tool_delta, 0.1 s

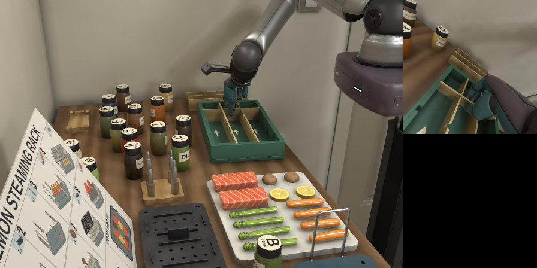R 91 501 1235, 0 100 6, -12 -6 99, 0, tips 15 38 124, 24 52 125, 6 52 125, -10 42 56, -22 42 51. Base. Camera 1408, 0 43 90, 100 -1 0

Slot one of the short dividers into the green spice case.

R500500500500500500502t500498500i500502500m500502500r500499501l500500500
